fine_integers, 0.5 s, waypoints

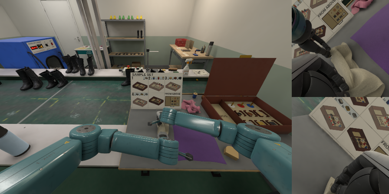R 535 -88 49, 0 0 -100, 100 0 0, 0, tips 12 52 119, 21 46 122, 4 59 127. L 387 -88 49, 0 0 -100, -100 0 0, 0, tips 16 -41 122, 21 -54 124, 4 -54 123. Base. Head 0 37. Camera 132 0 580, 80 0 -60, 0 -100 0
53498,-8778,4933,22150,22225,38,0,1195,5183,11932,2057,4594,12226,380,5867,12675,38675,-8772,4915,-22199,22200,28,0,1558,-4095,12233,2127,-5447,12440,394,-5403,12298,0,0,0,15,6486

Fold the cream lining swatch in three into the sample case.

53596,-6899,3560,22149,22220,27,0,1704,5689,11731,2003,4294,12083,467,4866,12175,38495,-6979,3544,-22201,22204,30,0,1724,-5296,11749,2052,-4548,12033,401,-5296,12246,-1,-9,0,29,6482
